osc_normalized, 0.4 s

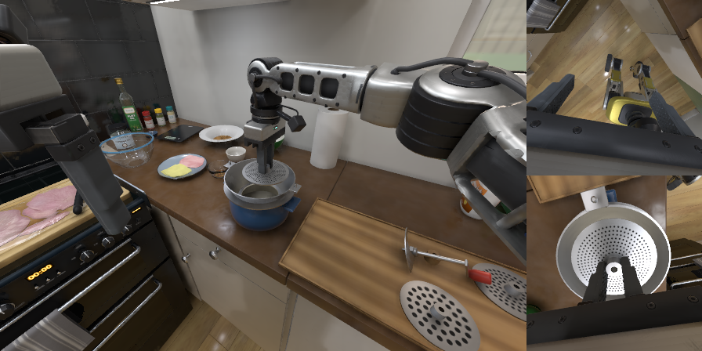R 551 -29 1093, -1 1 -100, -83 56 1, 21. L 249 178 1232, 0 0 -100, 0 -100 0, 110. Base. Camera 128 -4 1354, 82 -4 -57, -4 -100 0

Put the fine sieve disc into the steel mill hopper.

[0.069, 0.090, -0.292, 0.002, 0.001, -0.010, 1.00, 0.000, 0.000, 0.000, 0.000, 0.000, 0.000, -1.00, 0.000, 0.000, 0.000]
